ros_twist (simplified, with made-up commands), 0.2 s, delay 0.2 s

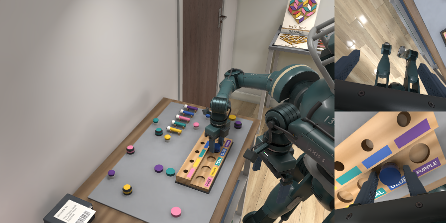R 324 -274 49, 0 0 -100, -89 -46 0, 48. L 376 153 287, 0 0 -100, 0 -100 0, 110. Base. Camera 780 639 913, -22 -80 -56, -96 28 -3

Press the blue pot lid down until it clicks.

right_twist: {linear: {x: 0.000, y: 0.000, z: 0.095}, angular: {x: 0.00, y: 0.00, z: 0.00}}
right_gripper: {position: 0.048}
left_twist: {linear: {x: 0.000, y: 0.000, z: 0.000}, angular: {x: 0.00, y: 0.00, z: 0.00}}
left_gripper: {position: 0.110}
cmd_vel: {linear: {x: 0.000, y: 0.000}, angular: {z: 0.00}}
